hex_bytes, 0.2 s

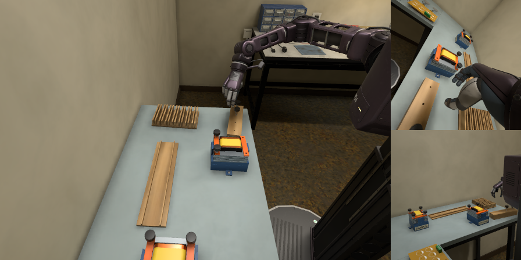R 157 498 750, -1 100 0, -45 0 -89, 38, tips 13 14 104, 20 65 105, 5 65 105, -8 34 56, -18 33 50. Base. Camera 662, 0 66 75, 100 -1 0

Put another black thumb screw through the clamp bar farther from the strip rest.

7FF60F89B7F57EE95A865800800800800800800800800800800800800800800800800800800
